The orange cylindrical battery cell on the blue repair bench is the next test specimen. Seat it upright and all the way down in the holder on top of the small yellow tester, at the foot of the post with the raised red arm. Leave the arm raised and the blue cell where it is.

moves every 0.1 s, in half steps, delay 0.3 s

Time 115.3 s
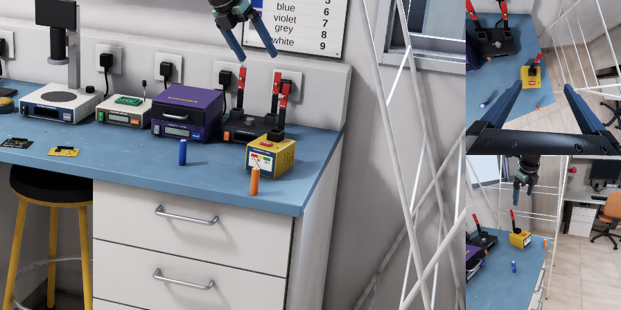C521 R522609678552583522575469441080e543531618

hold
R501514494501500502500
R502534484501498504490
R501560473501498512500
R503582464502498518481
R503594457503496522500
R500598454501494526490
R502596453501494526500
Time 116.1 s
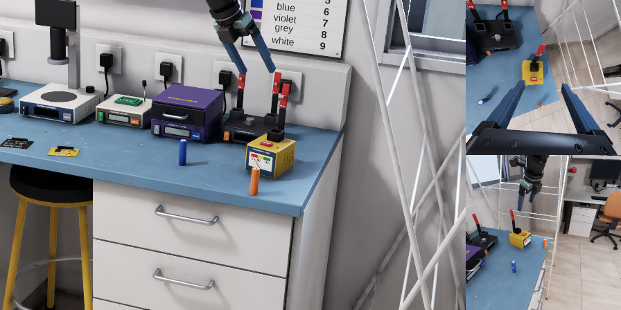C521 R522619674546585523577474442063e544533614

R503594447503496527490
R504586442503496522500
R505576439502496518500
R505560446501498512500
R506540459e490518461
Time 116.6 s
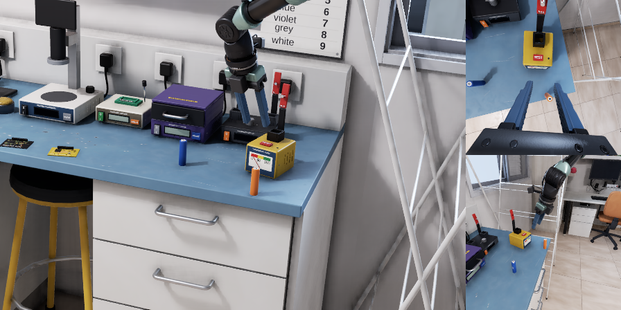C521 R523646660525593527583494445040e545540598

R503520476e489518469
R501508490e494508484
hold
hold
R501502502
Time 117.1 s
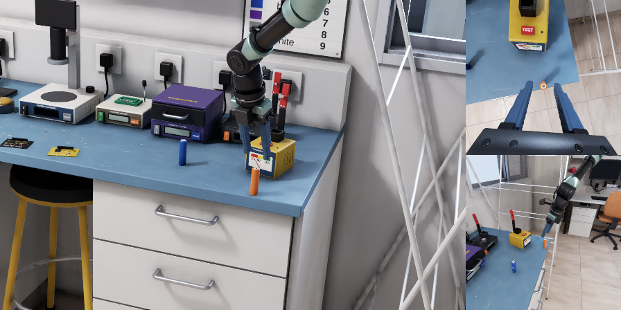C521 R524658649518594528584500446040e542545587

R503518501
R503536501e483528500
R502548499e476536497
R500548500e477536501
R500538500e481528503
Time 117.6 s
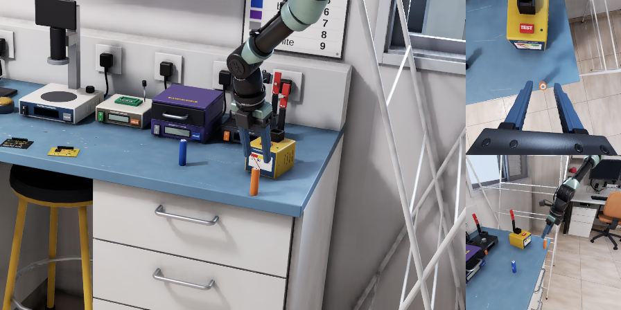C521 R525661650518594528584500446040e542546587

R500526500
R500514500
hold
hold
R500500500500500500460
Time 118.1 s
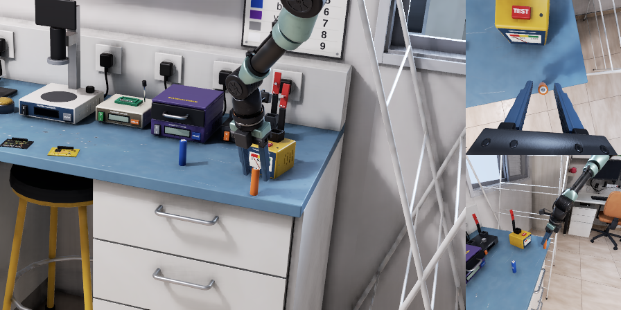C521 R525671650518594528584500446040e536554587

hold
hold
hold
R500496500
R500476500
R500456500
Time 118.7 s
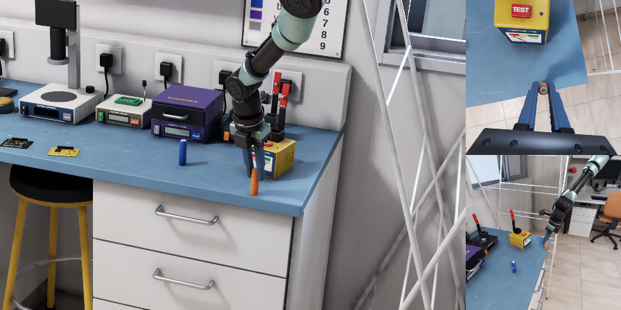C521 R525671650518594528584500446017e536554588

R500452500
R500460500
R500476500
R500492500
hold
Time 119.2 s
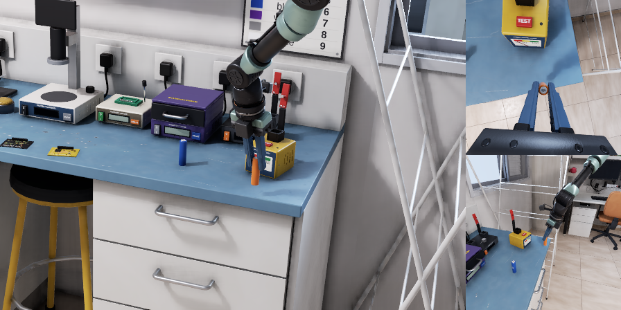C521 R525663650518594528584500446016e540549586

hold
R502482513
R505462528
R507444543500498500500
R510434558500496500500e521462534
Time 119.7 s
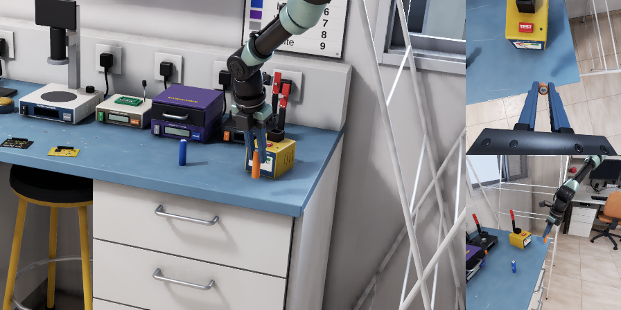C521 R525659651518594528584500446016e542547586

R513438573
R515450584500496500500
R520470588
R520490583
R519498564
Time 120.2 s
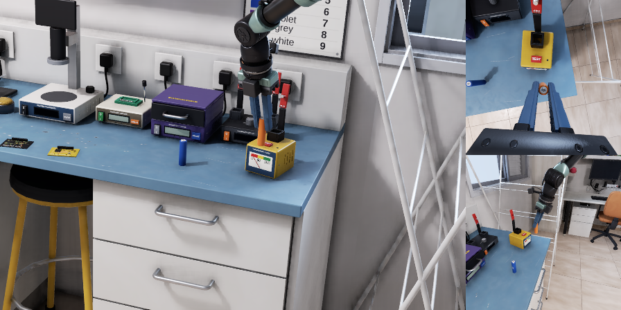C521 R528643668517594528585500448016e546537598

R516500542
R511498519
hold
R501500502
hold
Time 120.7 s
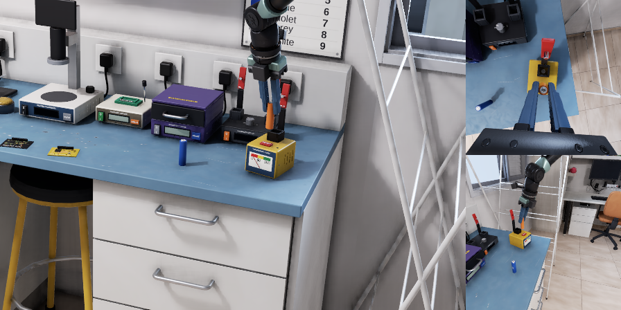C521 R533642682517594528586500448016e545536609

hold
R507500514
R517502529
R520506533
R516512528
R510516518
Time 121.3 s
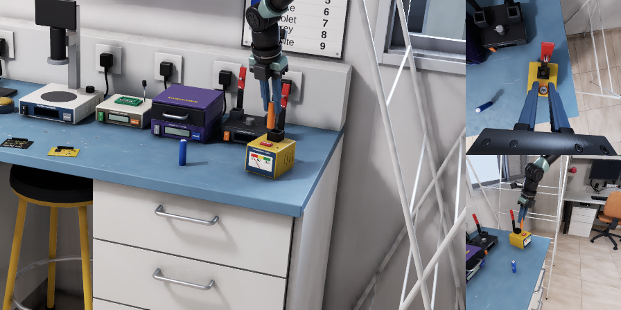C521 R533642684517594528586500448016e544536610

R503518505
R500520500
R500520500
R500520500
R499520498
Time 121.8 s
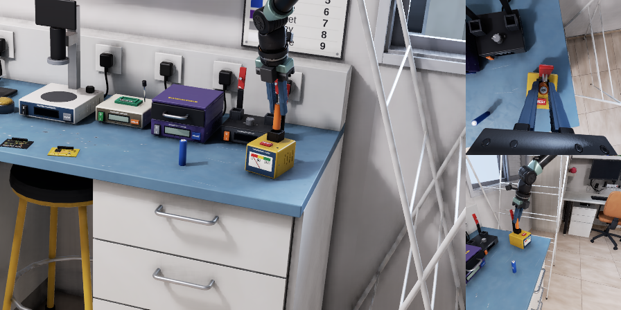C521 R537646690517594528586500448016e541539616

R500518500
R500518500
hold
hold
hold
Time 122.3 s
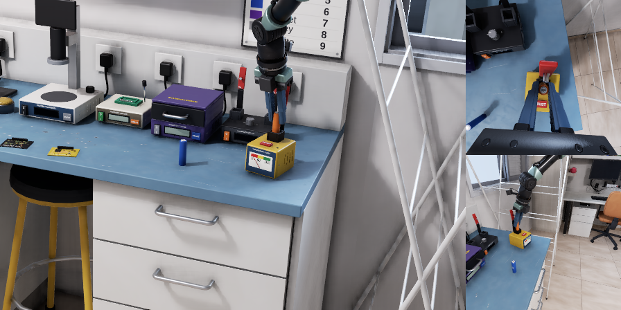C521 R537651690517594528586500448016e539541617

R500504500500500500524
hold
hold
hold
R500496500
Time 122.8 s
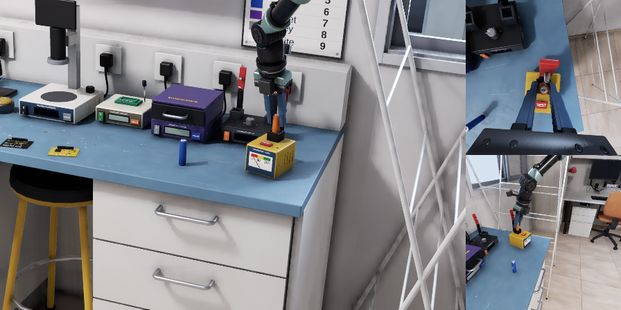C521 R537653690517594528586500448028e539542617

R498482494
R495464489500500500508
R488448479
R483438471498500501509
R480440463
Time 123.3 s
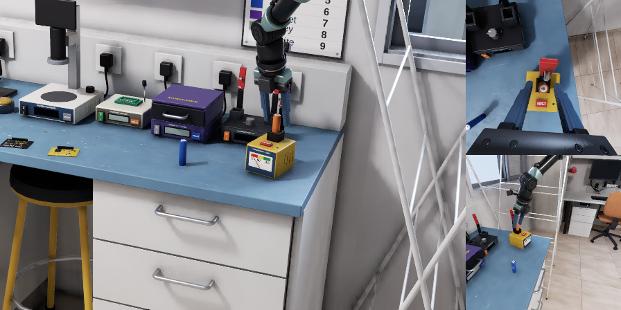C521 R536649689517594528586500449047e541540615

R479448461500500500508
R482462469
R487476480
R493488490
hold
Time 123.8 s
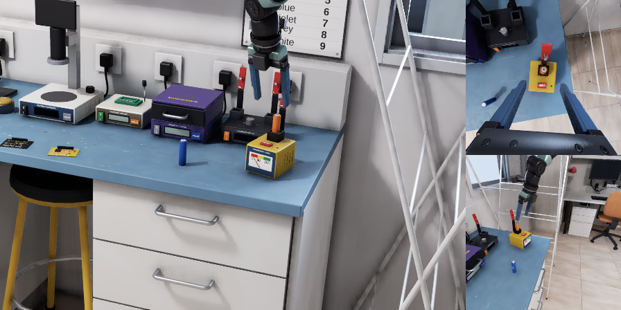C521 R531635680517594529586500449064e547532607

hold
hold
hold
hold
hold
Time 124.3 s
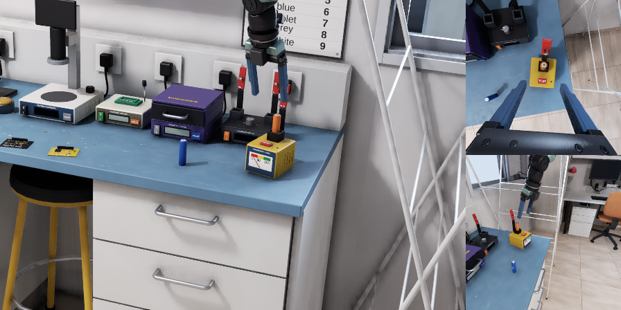C521 R530632678517594528586500449064e548530605

hold
hold
hold
hold
hold
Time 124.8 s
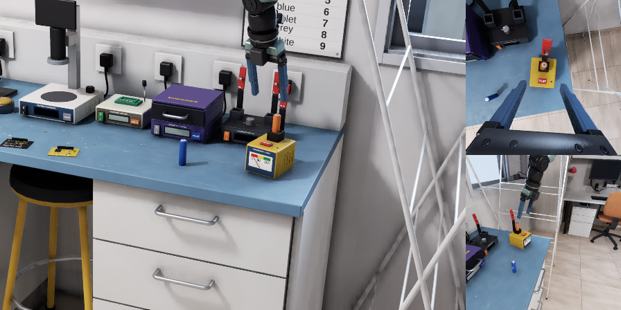C521 R530632678517594528586500449064e548530605

done
